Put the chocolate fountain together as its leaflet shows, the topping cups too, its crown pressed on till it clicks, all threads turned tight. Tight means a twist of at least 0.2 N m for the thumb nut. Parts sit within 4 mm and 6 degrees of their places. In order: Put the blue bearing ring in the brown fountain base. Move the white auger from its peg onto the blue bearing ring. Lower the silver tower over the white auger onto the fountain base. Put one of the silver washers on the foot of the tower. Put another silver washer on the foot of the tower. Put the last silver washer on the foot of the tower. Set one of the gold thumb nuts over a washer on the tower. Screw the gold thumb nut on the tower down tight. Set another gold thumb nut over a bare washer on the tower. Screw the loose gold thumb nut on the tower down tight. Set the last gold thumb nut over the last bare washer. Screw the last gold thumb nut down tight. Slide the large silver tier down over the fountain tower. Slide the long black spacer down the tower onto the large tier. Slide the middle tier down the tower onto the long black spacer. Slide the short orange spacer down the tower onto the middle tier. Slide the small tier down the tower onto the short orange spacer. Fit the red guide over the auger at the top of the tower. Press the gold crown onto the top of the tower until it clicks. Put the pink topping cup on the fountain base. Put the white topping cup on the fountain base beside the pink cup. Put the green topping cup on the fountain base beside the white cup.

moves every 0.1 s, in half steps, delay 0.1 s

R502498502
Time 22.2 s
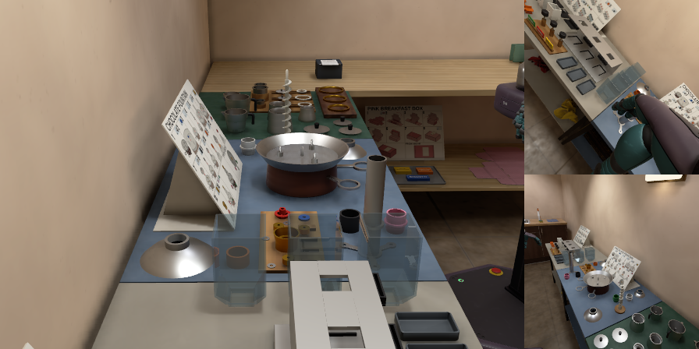C523 R637589497500600500406500466096t515488623i521606624m504606625r487607622l472604602e709515582

Rm500498500
Ri498500500m500481499r500489501l500498501
Ri496500500m500456485r500458494l502476507
Ri495500500m502445462r502437467l506446496
Rm502458456r503449447l507439468
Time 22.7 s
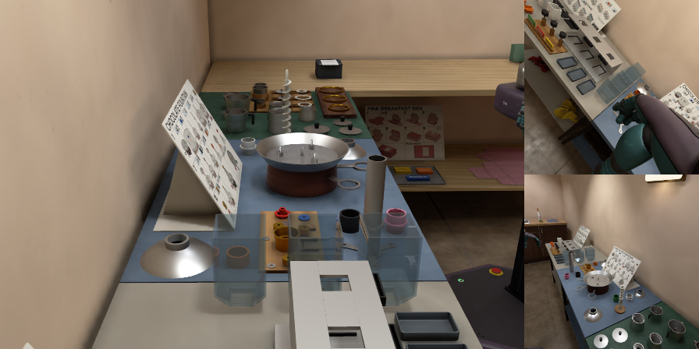C523 R637589497500600500406500466081t515488623i517606624m504562610r488563614l474577609e709515582

Ri498500500m502482469r502476456l505461455
Rr501496479l501489465
Rm500499494l500501483
Rm500500495r500500498
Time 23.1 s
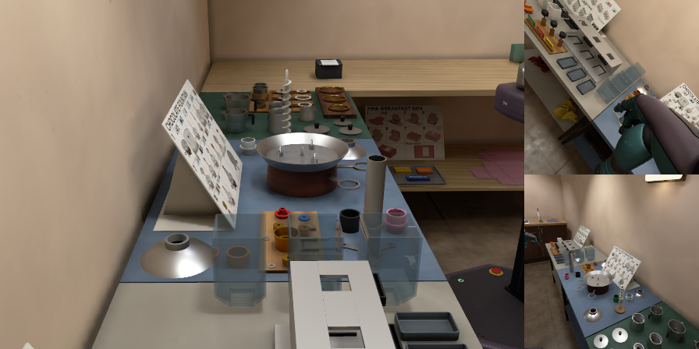C523 R637589497500600500406500466072t515488623i516605624m506544578r490539570l478539563e709515582

Rr500501496l501500497 B502502499
B506508495
Rr500500498 B512516490
Rr500500499 B519524485
